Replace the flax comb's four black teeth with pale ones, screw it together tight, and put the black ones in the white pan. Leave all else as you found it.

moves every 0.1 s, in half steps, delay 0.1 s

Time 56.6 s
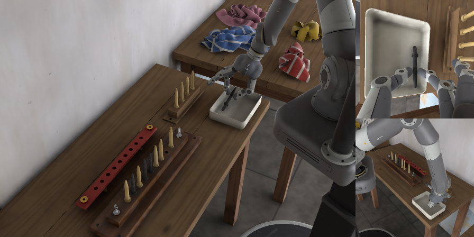C541 R560773600462592490417471548012t500482676i530598674m500517678r470599674e609620572

Rt500493500i500519489r500516490
Ri500519488r500516490
Ri500514490r500514489
Ri500508493r500511492
Ri500505495r500507494
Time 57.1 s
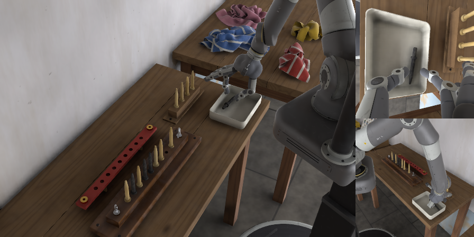C541 R560773600462592490417471548027t500474676i530619662m500524678r470617663e609620572

R500496500i500503497
R500480500r500501499e490484487
R500460500r500501499
R500434500i500501500
R500414498
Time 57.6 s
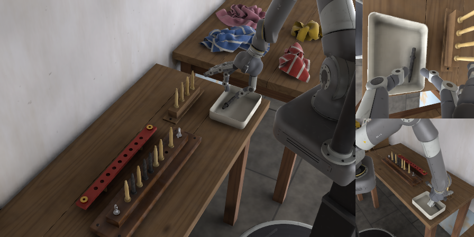C541 R560769600462592490417471548027t500474676i530624657m500524678r470624657e607616569

R491404495500498498500
R475406493501496496500
R448426485503492494500
R424450478505490489500
R410474473506488487500
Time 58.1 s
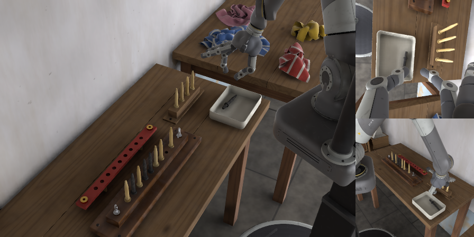C541 R554745598464593491415472544027t500474676i530625657m500524678r470624657e602600552

R401490471508486487500
R401498471510486487500
R401500471510486487500
R401500471510486487500
R401500471510486487500
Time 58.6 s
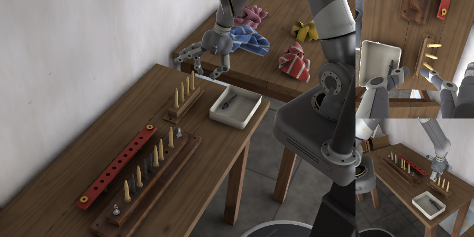C541 R528742590478597495407480532027t500474676i530625657m500524678r470624657e582599542

R401500471508486487500e420522458
R406504472509486489500
R428528477507490491500
R456554488505494495500
R481568496504496497500
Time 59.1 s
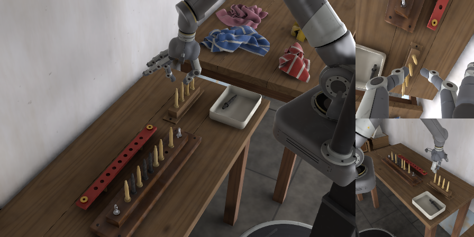C541 R503744583490599500402490519027t500474676i530625657m500524678r470624657e562607533

R496568499
R502558500
R502542502
R502522502
hold
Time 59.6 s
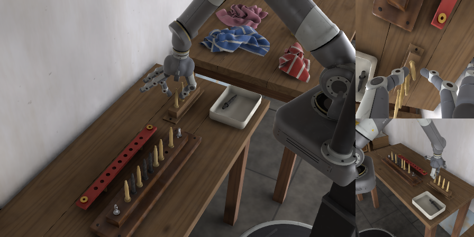C541 R501760582491600502402491517027t500474676i530625657m500524678r470624657e554616537

R500498498
hold
Rt500504500m500495500
R502500500t500505500m500494500
Rt500505500
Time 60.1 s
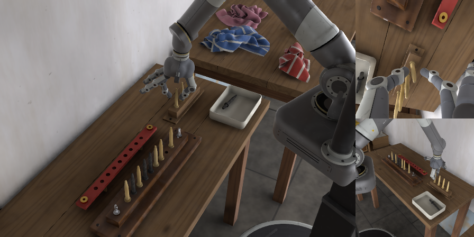C541 R501761582491600502402491517026t500474676i530625657m500524678r470624657e554617538

Rt500505500m500494500
Rt500505500m500494500
R502500498t500505500m500494500
Rt500505500m500494500
Rt500501500m500498499
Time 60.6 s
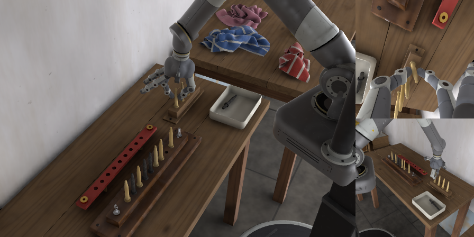C541 R501761582491600502402491517010t500481676i530625657m500515679r470624657e554617538

Rt500505498i500498501m500491496r500497503
Rt500510495i500494505m500483492r500494505
R500496500t500513494i500493506m500479490r500493506
R500480500i500492506r500492506
R500462500t500513495i500492506r500492506
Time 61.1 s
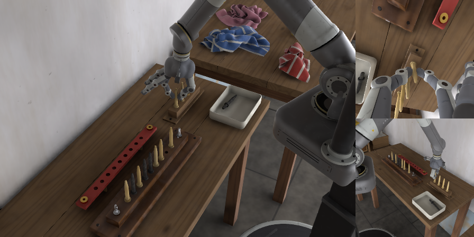C541 R501761582491600502402491517006t500483675i530620661m500513678r470619661e554616538

R500446500i500492506r500492506
R500432500i500492505r500492505
R500414500i500492505r500492505
R501400496i500492505r500492505
R499400478i500492505r500492505
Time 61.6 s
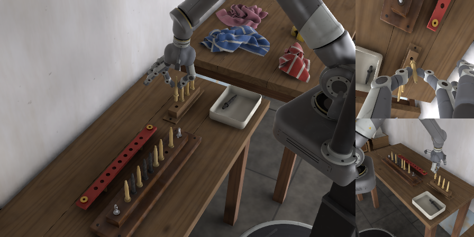C541 R501744582490600502402490517006t500484675i530607670m500513678r470607670e560607532

R494410456i500493504r500492504
R488436427
R486464405
R484484395r500497501
R484494393
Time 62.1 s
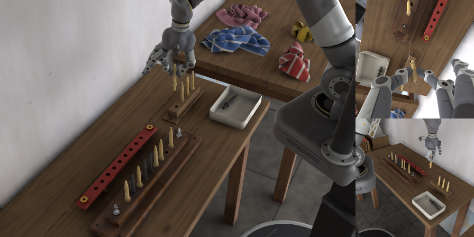C541 R499724567490600502402490517006t500484675i530599675m500513678r470597675e569595519

R484498393
R484500393
R484498391e504490451
R484498391498500500500e502492451
R484502393
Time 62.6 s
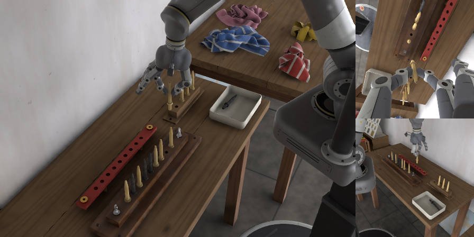C541 R495723537491600502402491517006t500484675i530599675m500513678r470595676e571591505

R485512401
R491544435
R496576470
R497590492
R498586500
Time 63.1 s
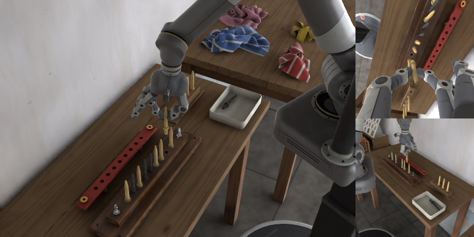C541 R492732515491600502402491517006t500484675i530599675m500513678r470595676e566593498

R502570500
R502550502500500502500
R502526502
hold
hold
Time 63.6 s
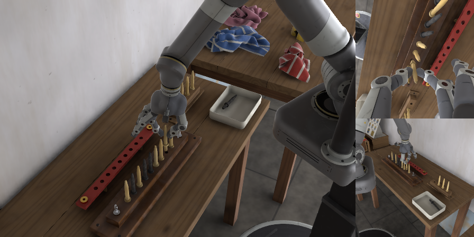C541 R491749515491600502402491517006t500484675i530599675m500513678r470595676e555601500

R500498502
hold
R500502500
R502504500
R502506500498500500500
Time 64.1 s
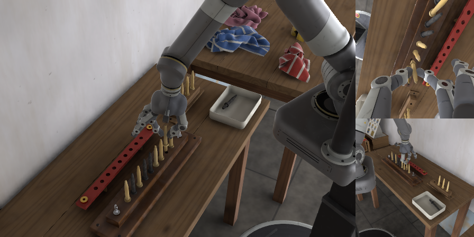C541 R492749516490600502402490517006t500484675i530599675m500513678r470595676e555601500

R502506500
R502510500
R500512500
R500516500
R500520502
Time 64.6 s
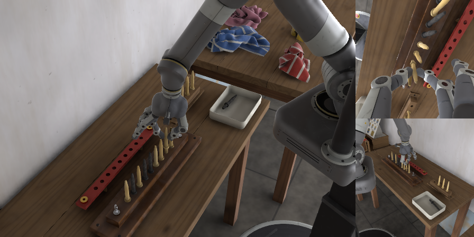C541 R492752515490600501402490517006t500484675i530599675m500513678r470595676e554602501

R500522502
R500520500
R500516500
R500512500
hold
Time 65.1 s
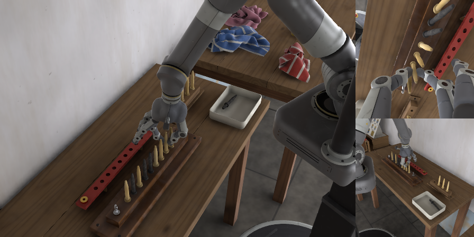C541 R492757516490600501402490517006t500484675i530599675m500513678r470595676e551605502

hold
R502500500
hold
Rt500509496i500499500m500485493
Rt500503499m500495498
Rt500499500i500501500m500501500
Rt500498500i500501500m500502500
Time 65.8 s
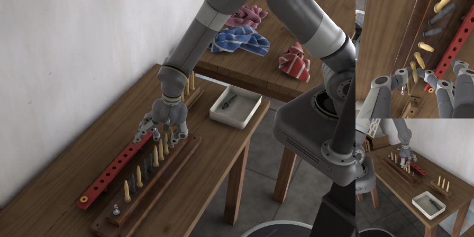C541 R492758515490600501402490517007t500483675i530597675m500514678r470595676e550606502

Rt500497500m500503500
Rt500496500m500503500
Rt500491500i500512492m500509500r500514493
Rt500493500i500519488r500517491
Ri500520487r500517490
Ri500514489r500516489
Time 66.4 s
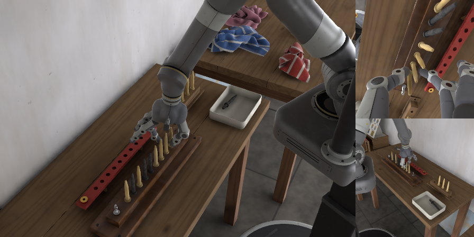C541 R492758515490600501402490517025t500474676i530613667m500523678r470608669e550606502

Ri500507494r500513490
Ri500505496r500509493
Ri500503497
Ri500504496r500504496
R500498500r500502498
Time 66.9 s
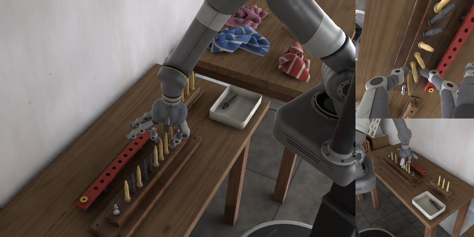C541 R492758515490600501402490517028t500473676i530622660m500525678r470623659e550606502

Rr500502498
Rr500504497
hold
R498500498r500502498
R492498487
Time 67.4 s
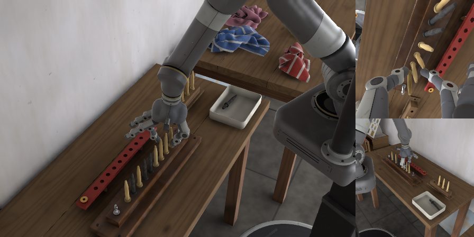C541 R492758515490600501402490517028t500473676i530624657m500525678r470625657e550605502

R484494472
R472492453502500500500
R461492436
R458498429
R461504433
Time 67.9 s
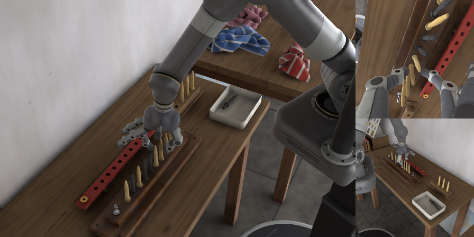C541 R485756503490600501402490517028t500473676i530624657m500525678r470625657e549607495

R471506449
R480504468
R490502485
hold
R502500500
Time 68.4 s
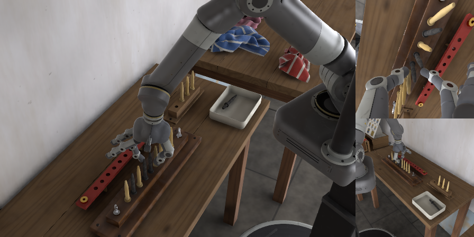C541 R478757493491600502402490517028t500473676i530624657m500525678r470625657e545610487

hold
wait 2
Rt500505500m500495500
hold
Rm500495500
Rt500504500m500495500
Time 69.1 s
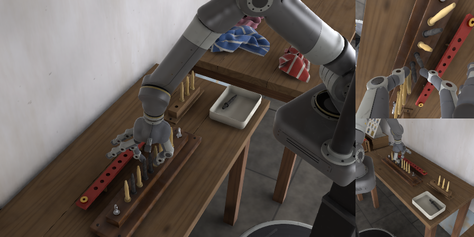C541 R479757493490600501402490517022t500476676i530624657m500521678r470625657e546610487

Rt500504500m500495500
Rt500504500m500495500
Rt500504500m500495500
Rt500504500m500495500
Rt500501500m500498499
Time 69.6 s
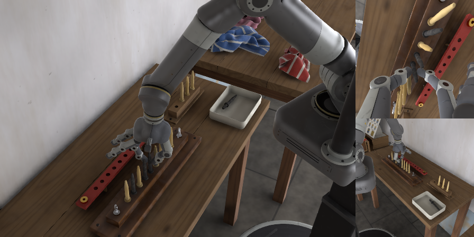C541 R479757493490600501402490517010t500482676i530624657m500515679r470625657e546610487

Rt500503499i500498502m500493497r500497502
Rt500507497i500493506m500488494r500493506
Rt500509496i500493506m500485493r500493506
Ri500492506m500486494r500492506
Rt500509496i500492506r500492506
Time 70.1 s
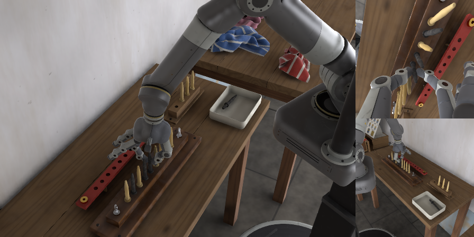C541 R479757493490600501402490517007t500483675i530618662m500513677r470618662e546610487

Rt500509497i500492506r500492506
Ri500492505r500492505
Ri500492505r500492505
Ri500492505r500492505
Ri500492505r500492505
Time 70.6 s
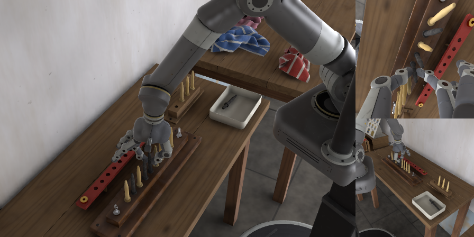C541 R479757493490600501402490517006t500483675i530606670m500513678r470606670e546610487

Ri500492504r500492504
R502490500
R502472500
R500454500i500497501r500497501
R500442502
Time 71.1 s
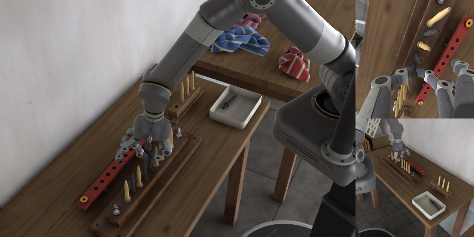C541 R479753493490600501402490517006t500483675i530597675m500513678r470597675e547608487

R500426502
R503408504
R514402516500502500500
R533412536498504502500
R550438556497506504500
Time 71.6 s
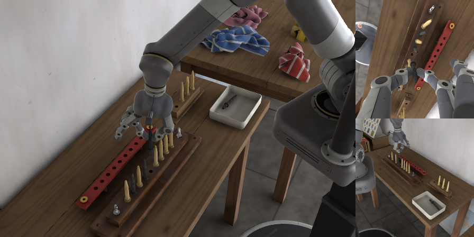C541 R481730496489599501402489518006t500483675i530595676m500513678r470595676e560597488

R564470572495506505500
R571492579495508507500
R571500581495508507500e550476530
R573500581495508507500
R573502581495508507500
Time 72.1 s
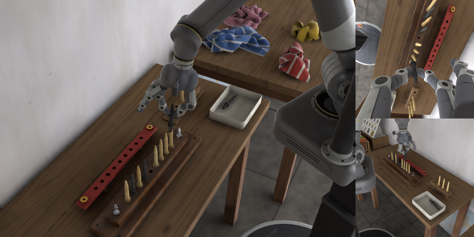C541 R499724516482598498405484525006t500483675i530595676m500513678r470595676e577587497

R571502583495508505500
R571502581495508505500
R571502581497508506500
R573502581497508506500
R573500581495508507500
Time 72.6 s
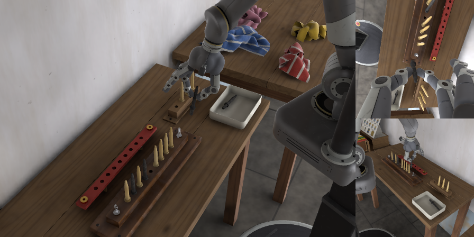C541 R519725539475597495408479533006t500483675i530595676m500513678r470595676e589584506

R571502581495508507500
R571502579495508507500
R573502581495508507500
R573508581495508507500
R571516579497508506500
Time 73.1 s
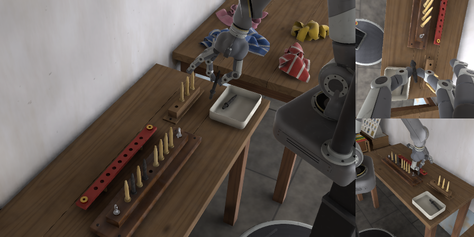C541 R539725561468594492413474542006t500483675i530595676m500513678r470595676e596583514

R564534572497506506500e489520558
R557558563497506504500
R541578549498506502500
R526592529498504502500
R514586512
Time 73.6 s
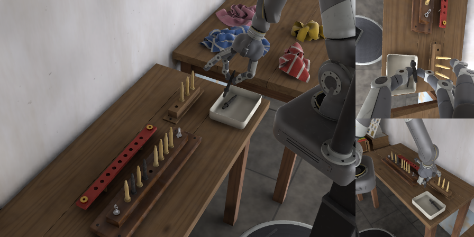C541 R554740578463592490417471548006t500483675i530595676m500513678r470595676e594590533

R504566503
R500538498
R500514498
hold
hold
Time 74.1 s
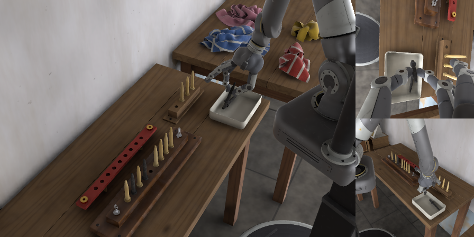C541 R555752579462592490417471548006t500483675i530595676m500513678r470595676e591599546

R500518500t500508497m500489496
R500536500t500507497m500490497
R505548505t500506497m500491497
R508550513t500506498m500492497
R513534521t500505498
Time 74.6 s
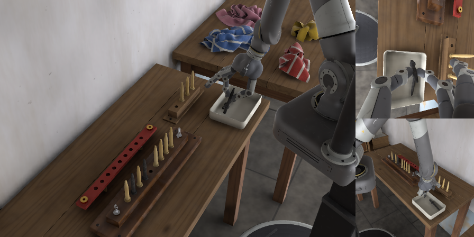C541 R555761580462592490417471548007t500483675i530595676m500514678r470595676e591603552

R518516528m500492497
R518510532i500501500r500501500
R516512532m500493497r500502499e498518516
R512514533i500502499
R512518529i500502499r500502499
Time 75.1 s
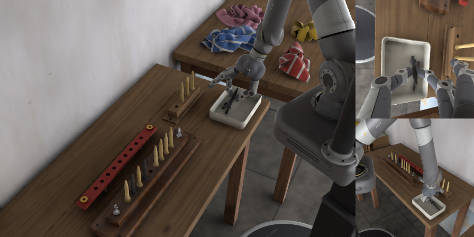C541 R560766588462592490417471548007t500483675i530596676m500514678r470596676e592609559

R512520529r500502499
R510524527t500504499i500502499m500493498
R507524523r500502499
R504522518
R503512510
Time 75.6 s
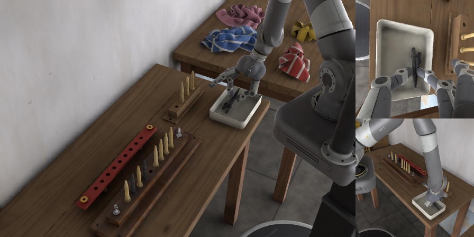C541 R562772595462592490417471548007t500483675i530598675m500514678r470598674e592616565

hold
hold
hold
Rt500502499m500496499
Rt500499500m500499500
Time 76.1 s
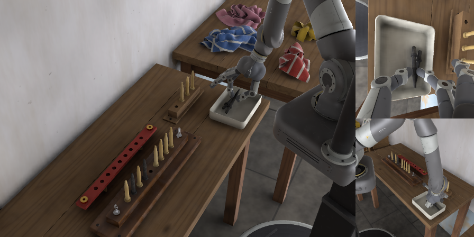C541 R562773596462592490417471548007t500483676i530599674m500514678r470599674e592617566

Rt500498500m500501500
Rt500497500m500503500
Rt500496500m500504500
Rt500492500i500507496m500509500r500507496
Rt500494500i500515491m500508499r500515491
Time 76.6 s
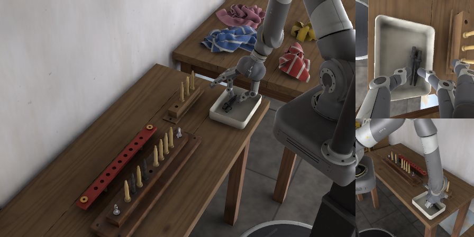C541 R562773596462592490417471548015t500479676i530599674m500517679r470599674e592617566

Ri500516490r500519488
Rt500498500i500515490r500517489
Ri500511492m500501500r500511492
Ri500509493r500506495
Rr500503497
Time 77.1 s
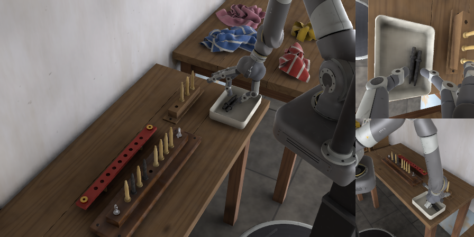C541 R562773596462592490417471548027t500474676i530620661m500524678r470622659e592617566

R500490500i500503497
R500470500r500504496
R500442500i500501499r500503497
R500416500
R492402499500498500500
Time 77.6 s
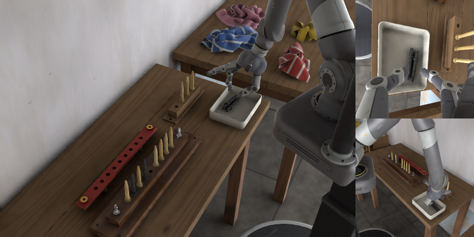C541 R562764596462592491417471548027t500474676i530624657m500524678r470620661e592612562

R479400497502496498500r500503497
R453416496503492494500e470454427
R423442494505488489500r500503497
R400470493508486485500r500503497
R394490494510484483500r500506494
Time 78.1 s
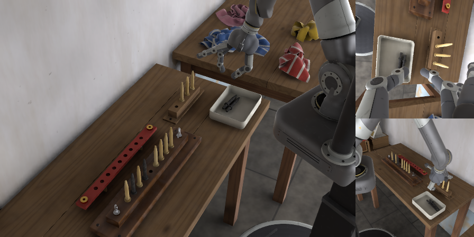C541 R550742595468594492413474541027t500474676i530625657m500524678r470618663e587598544

R392498492510484485500r500507494
R392500492510484485500
R392498492512484484500r500505496
R392498492512484486500r500502498
R406514492511486489500r500501499e427540469
